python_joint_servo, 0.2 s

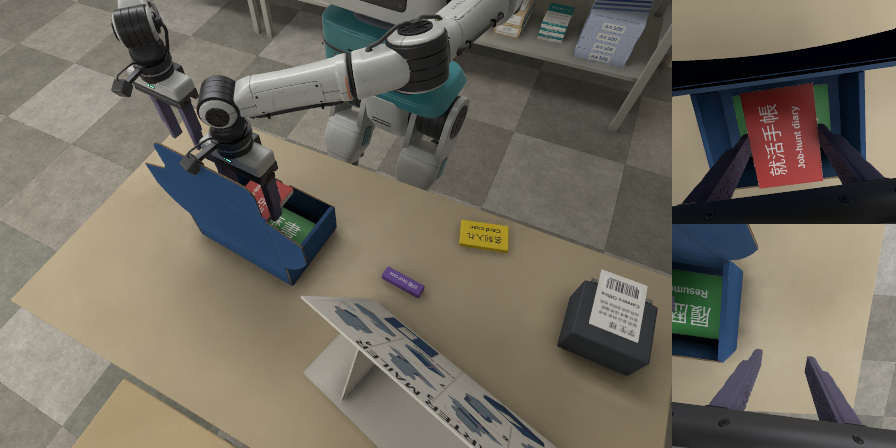R joints 102 42 -102 93 -81 86 -132, 501 -221 138, 1 0 -100, 2 -100 0, 60. L joints 99 2 -106 58 -74 82 -124, 549 4 112, 0 0 -100, 3 -100 0, 89. Torso joints 342. Base. Camera 874 469 823, -43 -35 -83, -56 83 -6
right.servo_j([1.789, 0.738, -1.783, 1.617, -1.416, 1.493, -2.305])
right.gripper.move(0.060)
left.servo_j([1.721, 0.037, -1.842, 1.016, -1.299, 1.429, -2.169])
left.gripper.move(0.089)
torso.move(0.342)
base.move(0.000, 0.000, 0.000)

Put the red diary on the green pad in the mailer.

left.servo_j([1.656, 0.037, -1.870, 1.018, -1.338, 1.367, -2.164])
left.gripper.move(0.084)
